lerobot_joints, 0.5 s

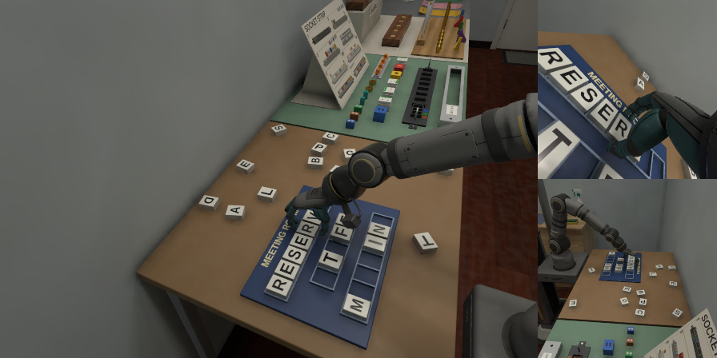R joints 20 10 10 116 14 19 -23, 510 -48 32, 0 0 -100, 100 1 0, 50, tips 13 8 104, 17 70 105, 3 70 105. Torso joints 379. Base. Camera 360 379 556, 37 -67 -65, -90 -43 -6
{"j1.pos": 19.7, "j2.pos": 9.8, "j3.pos": 10.3, "j4.pos": 115.9, "j5.pos": 14.2, "j6.pos": 18.6, "j7.pos": -22.6, "grip.pos": 62, "thumb_x.pos": 12.9, "thumb_y.pos": 8.2, "thumb_z.pos": 104.4, "index_x.pos": 17.3, "index_y.pos": 70.4, "index_z.pos": 105.1, "middle_x.pos": 3.5, "middle_y.pos": 70.4, "middle_z.pos": 104.7, "t1.pos": 379.4, "forward.pos": 0.0, "left.pos": 0.0, "turn_left.pos": 0.0}

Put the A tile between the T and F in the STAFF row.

{"j1.pos": 19.0, "j2.pos": 20.5, "j3.pos": 11.1, "j4.pos": 96.3, "j5.pos": 12.4, "j6.pos": 28.5, "j7.pos": -25.8, "grip.pos": 63, "thumb_x.pos": 13.1, "thumb_y.pos": 7.5, "thumb_z.pos": 104.4, "index_x.pos": 17.3, "index_y.pos": 71.0, "index_z.pos": 105.1, "middle_x.pos": 3.5, "middle_y.pos": 71.0, "middle_z.pos": 104.7, "t1.pos": 379.3, "forward.pos": 0.0, "left.pos": 0.1, "turn_left.pos": 0.0}
